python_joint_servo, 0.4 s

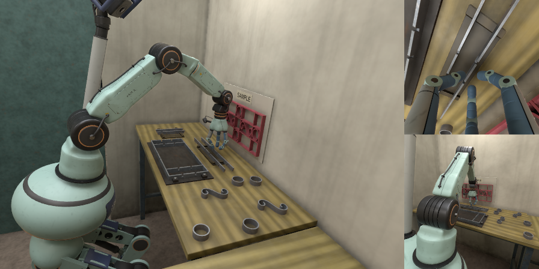R joints -25 31 82 -7 56 16, 502 238 50, 0 0 -100, 98 21 0, 26, tips 0 -21 146, 18 10 147, -18 11 146. Torso joints 105. Base. Camera 209 -833 507, 18 92 -34, 98 -17 8
arm.servo_j([-0.444, 0.536, 1.433, -0.115, 0.983, 0.287])
arm.gripper.move(0.026)
arm.move_thumb(0.000, -0.021, 0.146)
arm.move_index(0.018, 0.010, 0.147)
arm.move_middle(-0.018, 0.011, 0.146)
torso.move(0.105)
base.move(0.000, 0.000, 0.000)

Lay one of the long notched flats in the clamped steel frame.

arm.servo_j([-0.441, 0.565, 1.454, -0.119, 0.933, 0.290])
arm.gripper.move(0.011)
arm.move_thumb(0.000, -0.013, 0.146)
arm.move_index(0.010, 0.006, 0.147)
arm.move_middle(-0.013, 0.007, 0.146)
